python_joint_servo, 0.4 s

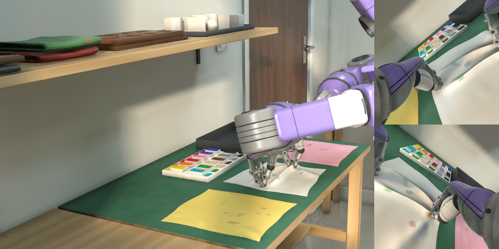R joints 119 45 -106 133 -144 81 -82, 456 -93 18, 2 1 -100, 100 0 2, 0, tips 13 32 124, 23 44 123, 6 47 124, -10 40 61. L joints 112 46 -98 134 34 -85 93, 455 97 15, 2 0 -100, -100 0 -2, 0, tips 15 -46 124, 25 -47 125, 6 -46 125, -10 -43 56. Torso joints 316. Base. Camera -219 1451 544, 55 -80 -23, -83 -56 -3
right.servo_j([2.085, 0.778, -1.847, 2.327, -2.509, 1.414, -1.436])
right.gripper.move(0.000)
right.move_thumb(0.013, 0.032, 0.124)
right.move_index(0.023, 0.044, 0.123)
right.move_middle(0.006, 0.047, 0.124)
right.move_ring(-0.010, 0.040, 0.061)
left.servo_j([1.950, 0.798, -1.715, 2.332, 0.595, -1.480, 1.628])
left.gripper.move(0.000)
left.move_thumb(0.015, -0.046, 0.124)
left.move_index(0.025, -0.047, 0.125)
left.move_middle(0.006, -0.046, 0.125)
left.move_ring(-0.010, -0.043, 0.056)
torso.move(0.316)
base.move(0.000, 0.000, 0.000)

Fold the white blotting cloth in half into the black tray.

right.servo_j([2.081, 0.775, -1.851, 2.323, -2.516, 1.417, -1.435])
right.move_thumb(0.020, 0.076, 0.101)
right.move_index(0.016, 0.027, 0.113)
right.move_middle(0.004, 0.029, 0.112)
right.move_ring(-0.010, 0.041, 0.057)
left.servo_j([1.959, 0.804, -1.709, 2.339, 0.606, -1.479, 1.617])
left.move_thumb(0.018, -0.074, 0.110)
left.move_index(0.018, -0.034, 0.118)
left.move_middle(0.004, -0.033, 0.116)
